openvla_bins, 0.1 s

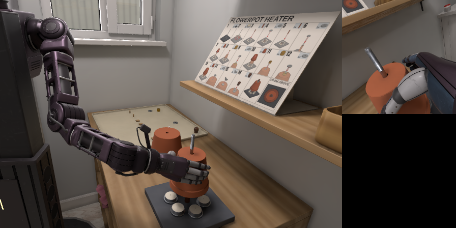R 52 141 619, 48 16 86, 83 22 -50, 81, tips 14 -22 97, 17 101 99, 3 101 99, -10 98 97, -24 96 80. Base. Camera 1319, 5 -93 -37

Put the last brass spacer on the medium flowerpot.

126 122 121 128 128 128 255 128 128 128 128 127 129 128 128 128 128 128 128 128 129 127 128 128 128
